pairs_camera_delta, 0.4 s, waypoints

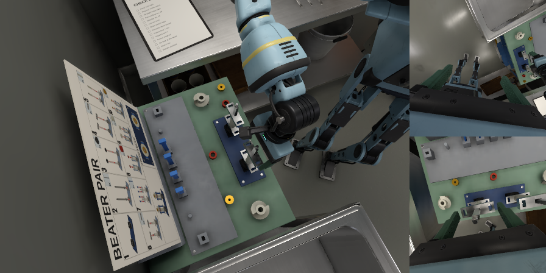R 140 41 711, -22 42 88, -41 -86 31, 85. L 488 27 380, 2 34 94, -94 -32 13, 110. Base. Camera 1629, -1 -34 -94

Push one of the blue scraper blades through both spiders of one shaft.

R: position x=-34 y=+0 z=-52 rotation rx=-0.5 ry=+0.3 rz=+0.4 grip=-48 | L: position x=+0 y=+0 z=+0 rotation rx=+0.0 ry=-0.2 rz=+0.0 | base forward=+1 left=+0 turn_left=+0.0
